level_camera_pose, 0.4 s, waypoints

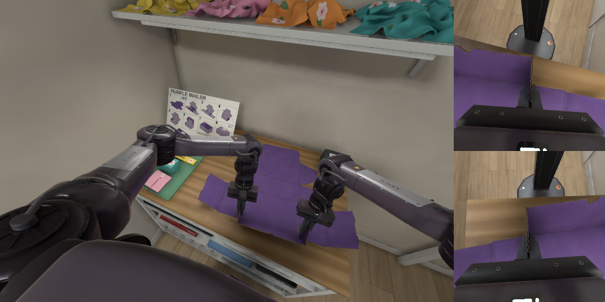R 288 667 201, -20 90 -38, -92 -4 38, 2. L 54 667 278, -6 90 -42, -97 4 24, 2. Base. Camera 725, 0 74 67, 100 0 0
R572667300480590462408496538002 L514667319494590458403504524002 B500500500

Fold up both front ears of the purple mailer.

R572668300480590461408496538026 L513668319493590456403504524025
